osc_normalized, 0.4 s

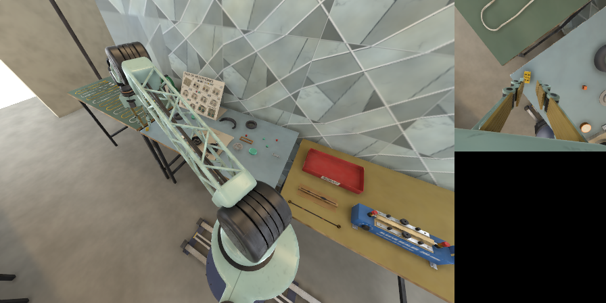R 1026 -325 68, -3 0 -100, -69 -73 2, 35. Base. Camera 21 143 792, 34 -56 -75, -86 -52 0

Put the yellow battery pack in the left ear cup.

[0.076, 0.014, -0.067, 0.005, -0.009, 0.019, 0.61, 0.000, 0.000, 0.000]
